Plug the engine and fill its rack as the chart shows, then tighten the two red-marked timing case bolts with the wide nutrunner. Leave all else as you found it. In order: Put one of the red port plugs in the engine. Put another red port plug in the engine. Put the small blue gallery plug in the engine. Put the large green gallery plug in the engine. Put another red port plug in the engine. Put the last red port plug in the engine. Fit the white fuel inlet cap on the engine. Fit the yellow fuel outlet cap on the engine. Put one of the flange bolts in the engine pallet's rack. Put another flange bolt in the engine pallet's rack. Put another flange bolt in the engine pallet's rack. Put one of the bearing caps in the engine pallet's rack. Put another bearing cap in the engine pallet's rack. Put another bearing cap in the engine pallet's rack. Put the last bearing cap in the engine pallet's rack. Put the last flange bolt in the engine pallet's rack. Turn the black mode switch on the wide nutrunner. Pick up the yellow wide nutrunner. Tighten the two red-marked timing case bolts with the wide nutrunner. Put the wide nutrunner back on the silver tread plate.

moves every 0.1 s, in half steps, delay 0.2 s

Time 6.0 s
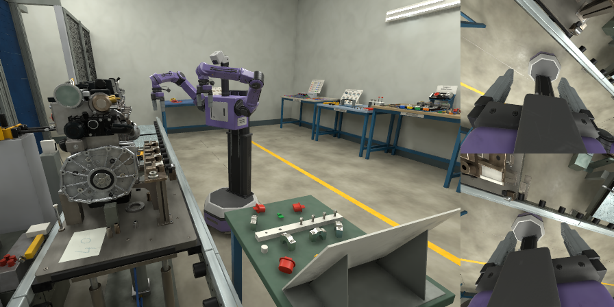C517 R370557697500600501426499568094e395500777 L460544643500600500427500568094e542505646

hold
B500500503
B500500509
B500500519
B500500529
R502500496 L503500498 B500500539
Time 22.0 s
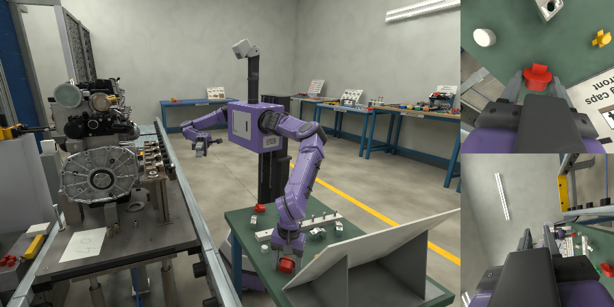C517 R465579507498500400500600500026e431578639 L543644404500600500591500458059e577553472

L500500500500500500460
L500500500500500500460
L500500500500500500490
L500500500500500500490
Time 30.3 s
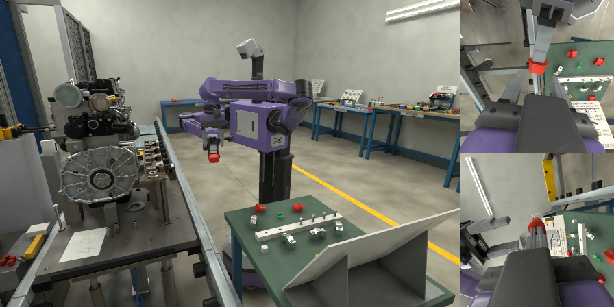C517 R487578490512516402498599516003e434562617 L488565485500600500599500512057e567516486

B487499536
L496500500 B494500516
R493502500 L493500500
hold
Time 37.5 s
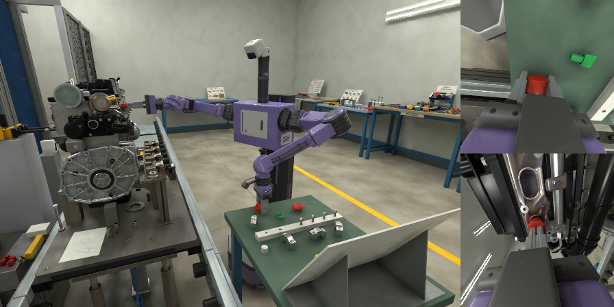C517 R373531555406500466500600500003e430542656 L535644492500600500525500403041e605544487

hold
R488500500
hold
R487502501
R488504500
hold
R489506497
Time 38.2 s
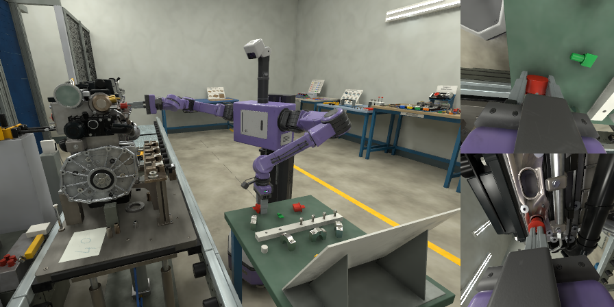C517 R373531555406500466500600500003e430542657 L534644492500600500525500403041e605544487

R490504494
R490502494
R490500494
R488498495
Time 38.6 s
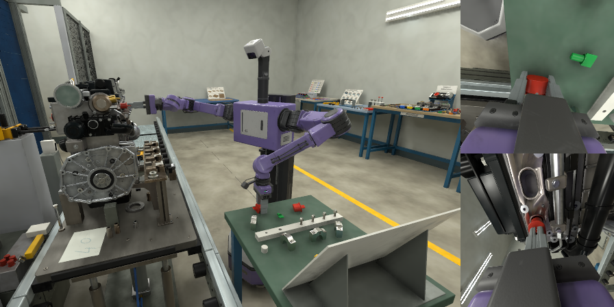C517 R373531555406500466500600500003e430542656 L534644493500600500525500403041e605544487

R487496498
R487496501
R488500503
R486502504
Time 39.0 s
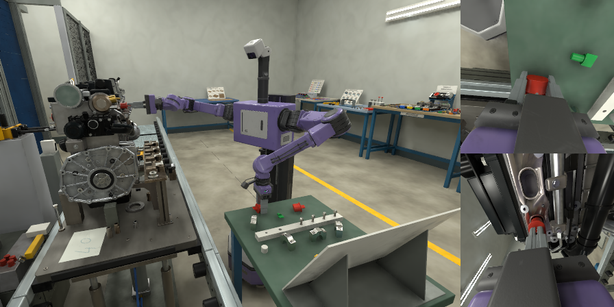C517 R373531555406501466501600500003e430541656 L534644493500600500525500403041e605544487

R487502501
R487502498
hold
R486502497
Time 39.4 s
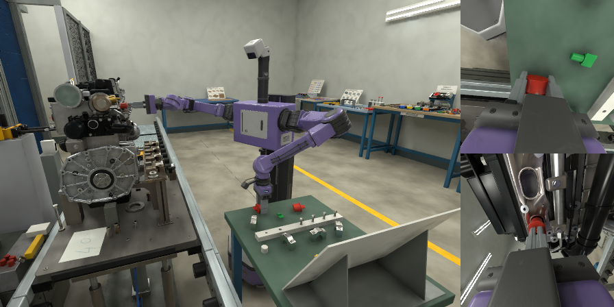C517 R373531555406500465500600500003e430542657 L535644492500600500525500403041e605544487

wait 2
R486502499
R485502502
R485504502
R485506502
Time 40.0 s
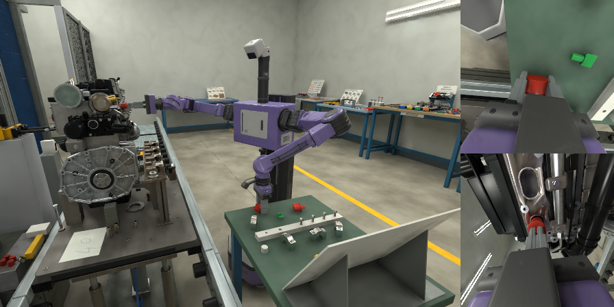C517 R373531555406500466500600500003e430542657 L535644493500600500525500403041e605544487

R487508498
R488508495
R489506493
R488502491
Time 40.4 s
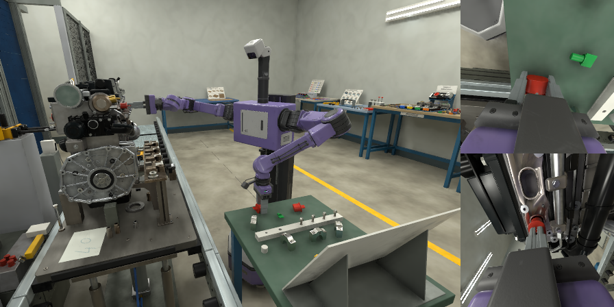C517 R373531555406499466500600500003e430542657 L535644493500600500525500403041e605544487

R489498493
R487496494
R486496499
R485496502
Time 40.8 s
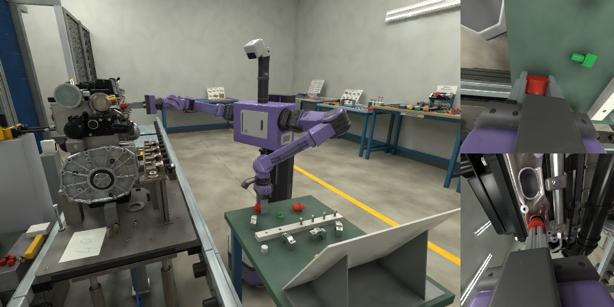C517 R373531555406501466501600500003e430541656 L534644493500600500525500403041e605544487

R484500505
R482502506
R484506505
R487510501
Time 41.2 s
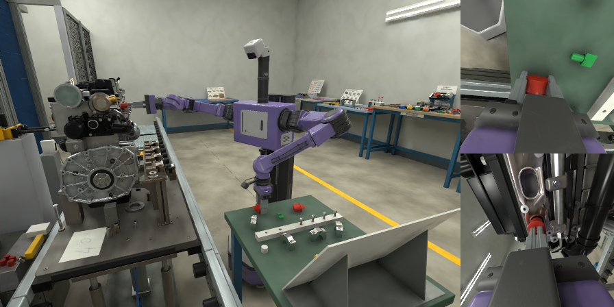C517 R373531555406501465501600500003e430541657 L535644492500600500525500403041e605544487

R488510495
R489508490
R489504490
R489500490
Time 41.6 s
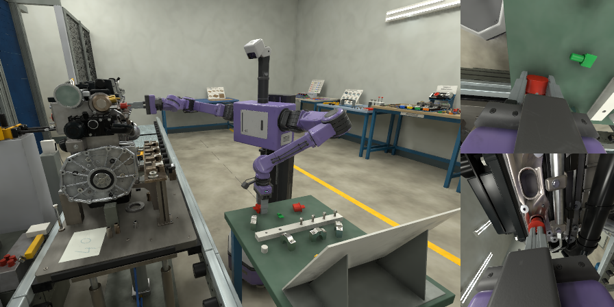C517 R373531555406499466499600499003e430542657 L535644493500600500525500403041e605544487

R489494493
R486492497
R485496498
R484502500
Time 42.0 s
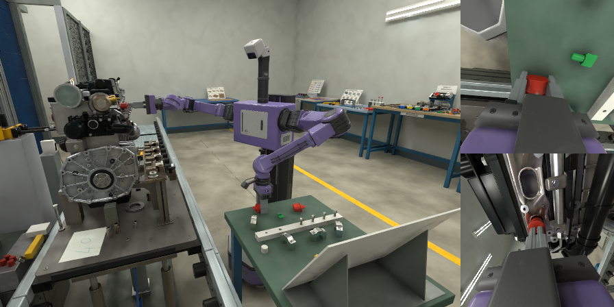C517 R373531555406501467501600500003e430541656 L534644493500600500525500403041e605544487

hold
hold
hold
R491502501
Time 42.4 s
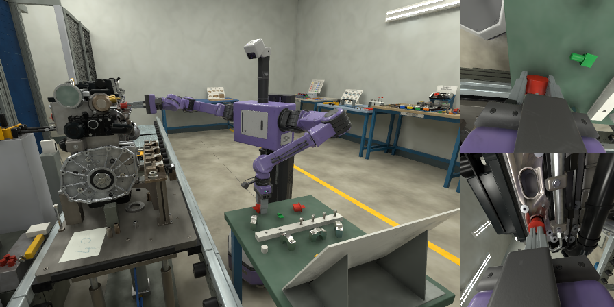C517 R373531555406501466501600500003e430541657 L535644493500600500525500403041e605544487

R497502502
R501502506
R505502509
R500502507 L500500500
R495500503
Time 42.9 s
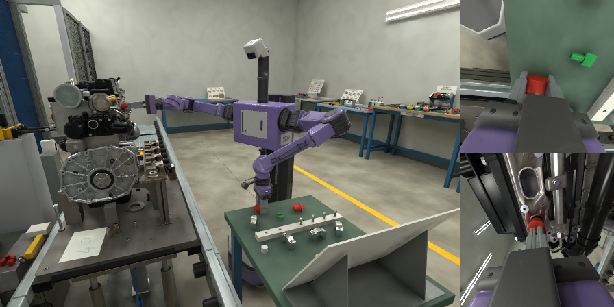C517 R373531555406500466500600500003e430541657 L534644492500600500525500403041e605544487

R490500499
R488502495
hold
R495500499
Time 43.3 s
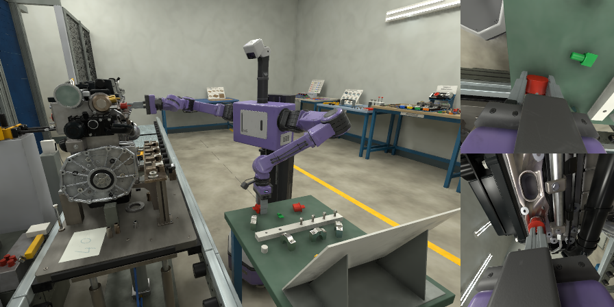C517 R372531555406500467500600500003e430541657 L534644492500600500525500403041e605544487

hold
hold
hold
hold
R495500499 L500494500
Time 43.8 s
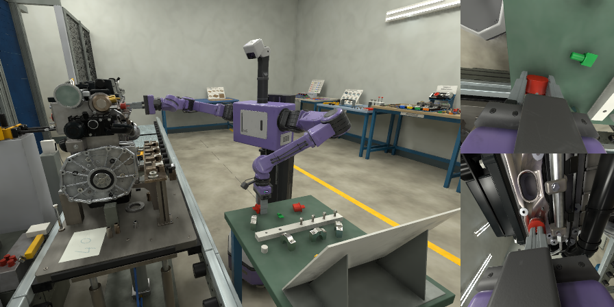C517 R371531555406500467500600500003e430541657 L534644492500600500525500403041e605544487

R488500495e498506492 L500486500
R477500493e496508486 L500472500
R471500490 L500460500
R471500490 L499446498
R474500492 L497438499
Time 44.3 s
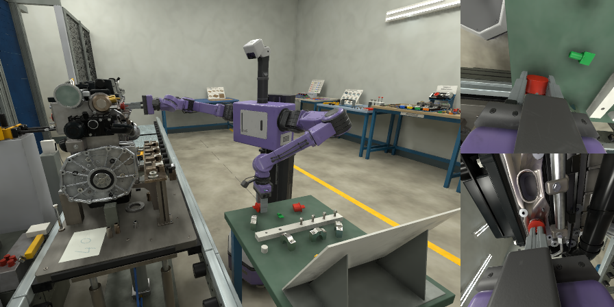C517 R369531554406500467500600500003e429542655 L534641492500600500525500403041e606543488

L497432499500502500500
R492498498500500500512 L497432499500504500500
L493434497500510500500
L490438494501518497500
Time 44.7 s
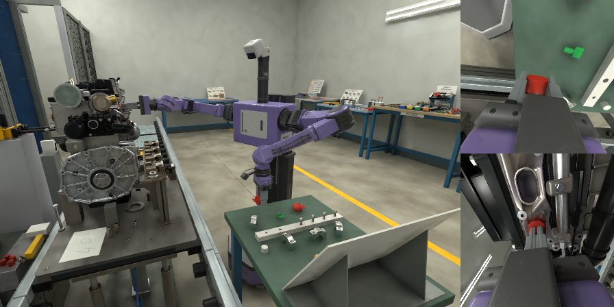C517 R366531553406500467500600500008e429542654 L534631492499600500525500403041e610540490

R497502499 L487442494501528497500
R498502501 L485446490499536498500
R505502501 L482450490500540500500
R515502505 L482452490500544500500
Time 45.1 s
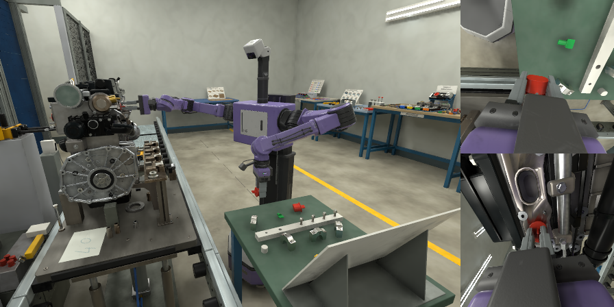C517 R366531553406500467500600500015e429542654 L533622491500600500515500401041e611538491

R534502510 L480452491500544500500
R553500515500498500500 L482452490500546500500
R578500510500492500500 L479452489500544500500
R599504499502486499500 L480452491500546500500
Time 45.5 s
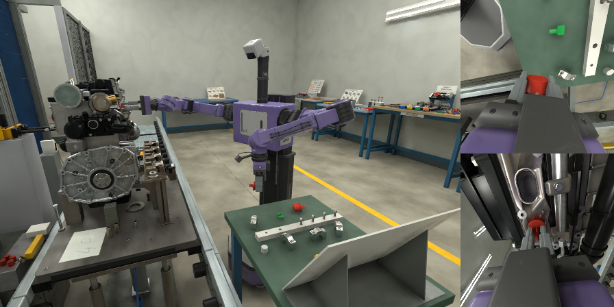C517 R370532554406500467500600500015e430542656 L529614489500600500488500401041e610534491

R621508477503476498500 L479452489500544500500
R637514456503466498500 L479452489500546500500
R648520435505456497500e498508501 L479454489500546500500
R657526423505448497504e498506492 L478454490500546500500
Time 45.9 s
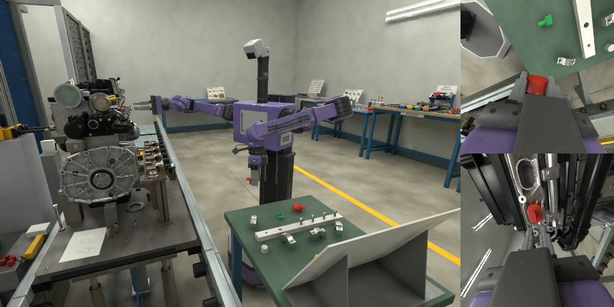C517 R384532553409501459501600501015e430541659 L527607488500600500467500405041e608531492

R661532418505444497500e496506486 L478454490500544500500
R664536416505444497511e495504475 L478456490500544500500
R664540416505444497500e494504466 L478456490500544500500
R666544415507444496500e492506458 L475456489500546500500
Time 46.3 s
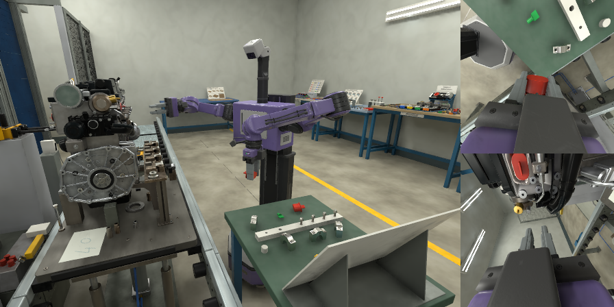C517 R408536542423503437501600504026e430542659 L523600486500600500445500416041e605527493

R665550418507444496500e492508451 L473456490500546500500
R664554419507444496500e491516445 L472456491500546500500
R665558421505444497500 L472458491500546500500
R664560423505444497500 L470460492500546500500
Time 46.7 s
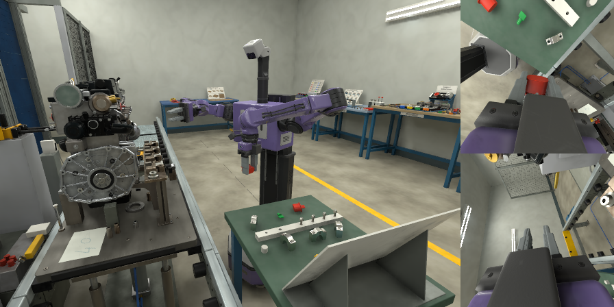C517 R436544528447508415501600508026e429543650 L519592485500600500424500435041e601523493

R664564423505444497500 L469462491500546500500
R661570427505444497500 L467462492500544500500
R660574428505446497500e506538413 L465466493500542500500
R659576431505446497500e511546409 L469472495500538500500
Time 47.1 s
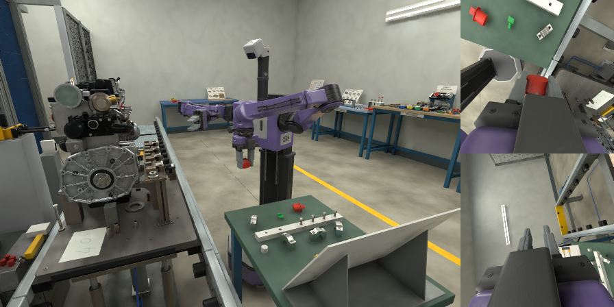C517 R458552517471510405500599511026e428545642 L515587483500600500412500453041e598520494

R657580432505446497500 L475478496500530500500
R654580434505448497500 L480486498500522500500
R644578440505452497500 L487492498
R625570449505458497500
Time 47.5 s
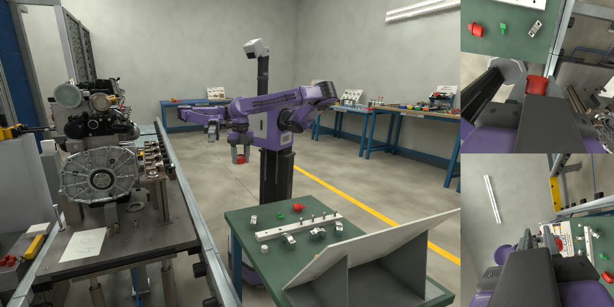C517 R483564507498513401498599513026e430551628 L510582483500600500404500471041e593518495

R599556462503466498500
R571540474502476499500
R542524484502484499500
R521512492
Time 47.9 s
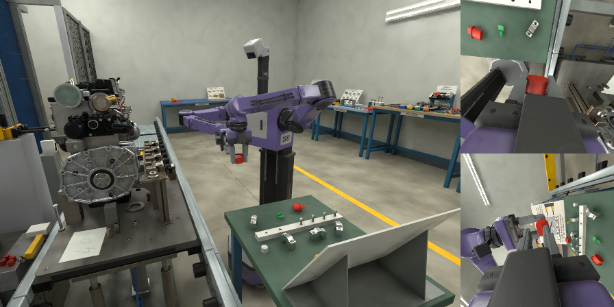C517 R503575498521516404496599515026e435558614 L509582482500600500403500475041e591517495

hold
R504502500
R503500501500500500500
hold
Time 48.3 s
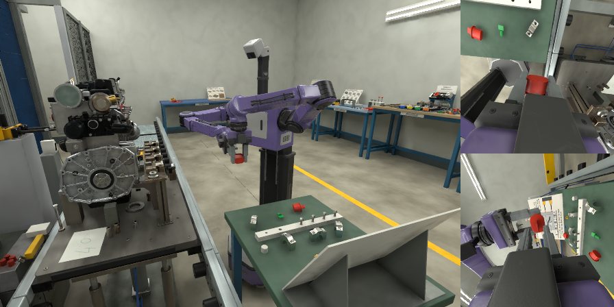C517 R505577497525516404496599516026e436559612 L509582482500600500403500475041e591517495

hold
R500500500
hold
L503498501
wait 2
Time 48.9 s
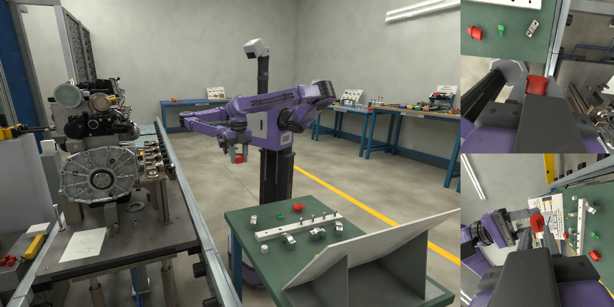C517 R505577497525516404496599516026e436559612 L509582482500600500403500475041e591517495

hold
hold
R503502489
R505504476
R509506460
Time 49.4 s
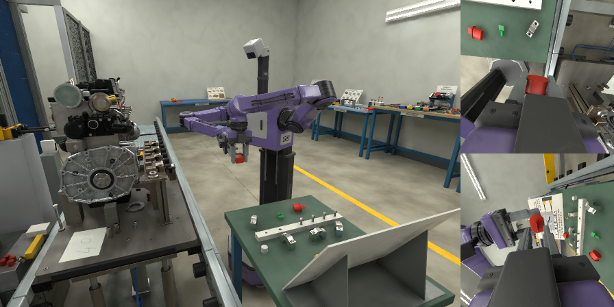C517 R505577497525516404496599516026e436559612 L509582482500600500403500475041e592517495

R508508451e522516463
R510508454e522518466
R509506464e519516473
R506502478e510506485
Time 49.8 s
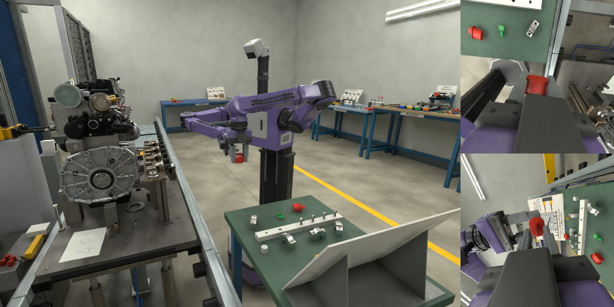C517 R507578491525516404496599516026e439561607 L509582482500600500403500475041e592517495

Re505502492
hold
hold
R500500500500500500474
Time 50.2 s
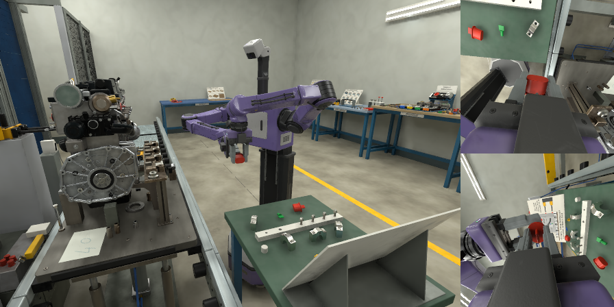C517 R507578488525516404496599516026e440562605 L509582482500600500403500475041e592517495

hold
hold
hold
hold
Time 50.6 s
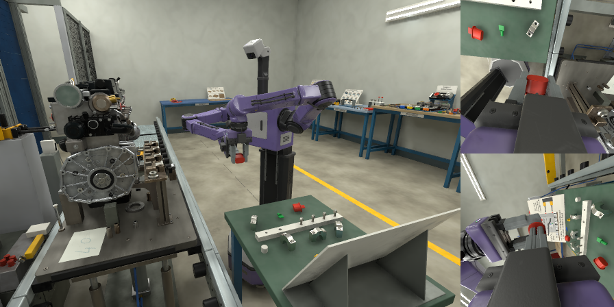C517 R508578488525516404496599515003e440562604 L509582482500600500403500475041e591517495

hold
L501498502501500502516
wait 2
L500500500
L500494500
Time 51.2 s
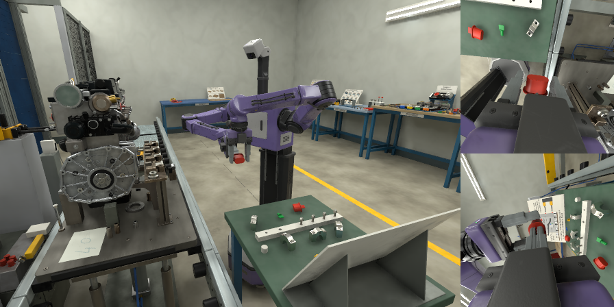C517 R507578488525516404496599516003e440562604 L509581483500600500403500475057e592517495

L500484500
L500466500
L501446497499498498500
R494496506498502501500 L508434493499492498500
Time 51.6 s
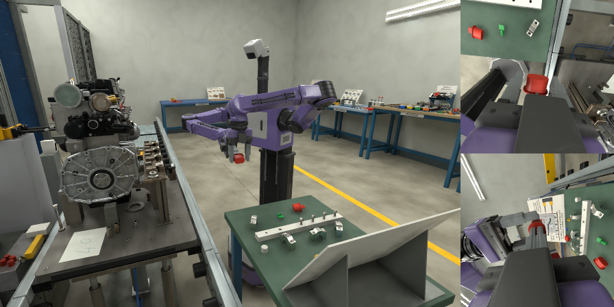C517 R507578488525516404496599516003e440562604 L509580482500600501403500475057e592517495

R484490512498504501500 L519432484499480498500
R463478524498512501500 L536448474500466500500
R439464539498518501500 L555470460500450500500
R413450554498528501500 L570496449500436500500
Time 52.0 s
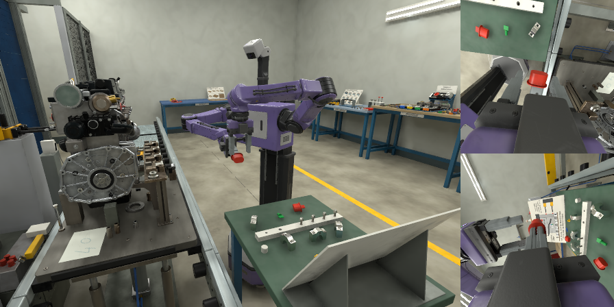C517 R505577489523516404496599515003e439561606 L511570480500600500406500467057e594514498

R391438567497534502500 L581514440500426500500
R375430579497540502500 L586528437499420498483
R367428586495542503500 L589536435499418498500
R362428589495544503500e470456606 L589540435499416498484
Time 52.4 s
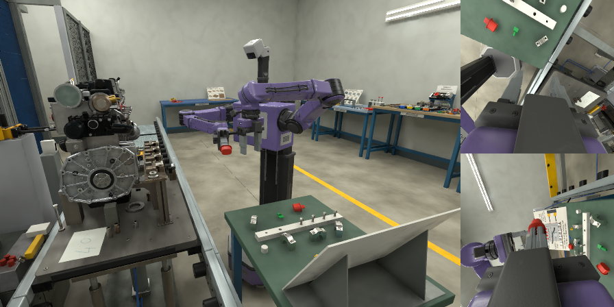C517 R490569498507514401497599514003e433555617 L523570472500600500424500435040e603517497

R361430592495546503500e477462607 L591544434499416498500
R361432592497546502500e484466607 L591548434499416498500
R360436593497546502500e490470608 L591552434499416498500
R359438595495546503500e495478610 L591556434500416500500
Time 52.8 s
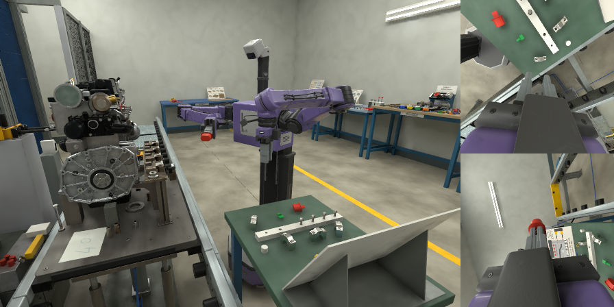C517 R469558512483512402499599512003e429548634 L537577462500600500460500408024e613524497

R357440597494546501500e502482606 L591558434500416500500e553572499
R357444599494548501500e508488600 L591562434499416498500e547580497
R357446599495548503500e512492595 L591564434499416498500e544584499
R355450600495548503500e516496590 L591568434499416498500e539580503
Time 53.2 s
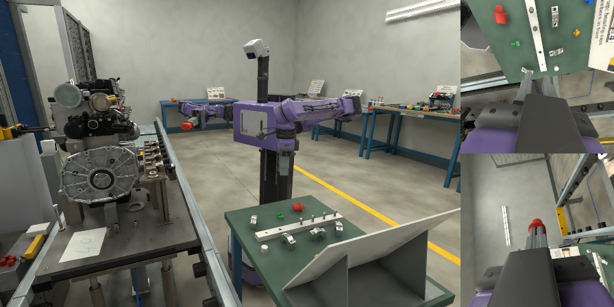C517 R447548527460509409501600509003e428545651 L551585451499600501505501400024e622534497

R354452603497548502500e519498587 L591572434499416498500
R354456603496548500500e520504577 L593576433499416498500
R353458606495548503500 L593578433499416498500
R353464606495548503500 L592580431499416498500
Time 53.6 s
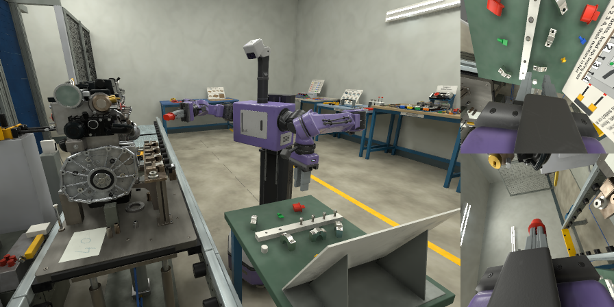C517 R424541542439506421501600507003e431545665 L566596441500600501548501412024e627546498

R354466607495548503500 L592584431499416498500
R354470607495550503500 L592588431499416498500
R356474609495550503500 L593592433499416498500
R362478605495548503500 L588590436499420498500
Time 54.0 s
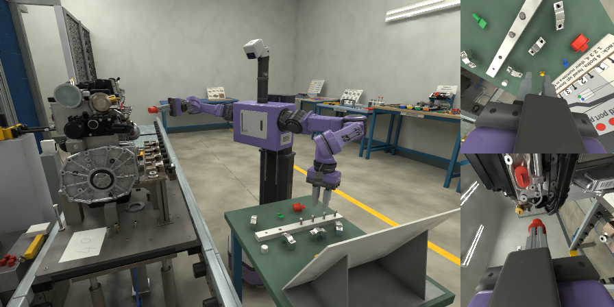C517 R404536556423503436501600504003e434546673 L578607432500600501578501438024e629550498

R373482596497542502500 L581582440497426499500
R396486580497536502500 L567568448497438499500
R420490561497526502500 L551552460497454499500
R449494540498518501500 L533534473497470499500
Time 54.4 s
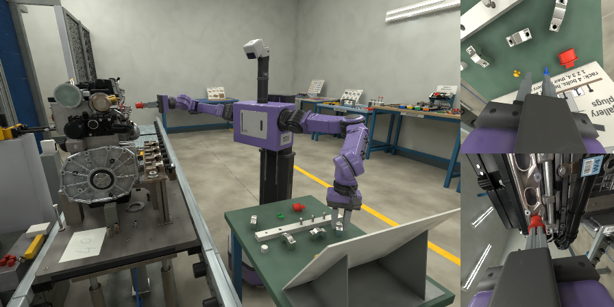C517 R381532573409501459500600501003e436547679 L593623422500600501598500480024e626550496

R473496521
R489498509 L508508493
hold
hold
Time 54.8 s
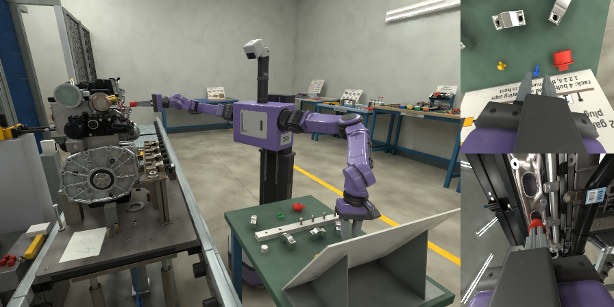C517 R375531578406500466500600500003e436547679 L597627419500600501600500493024e624550495

hold
R489500497 L500516500
R477500493 L498534501500498500500
R462500488 L498560501500496500500
R454500485 L497578499
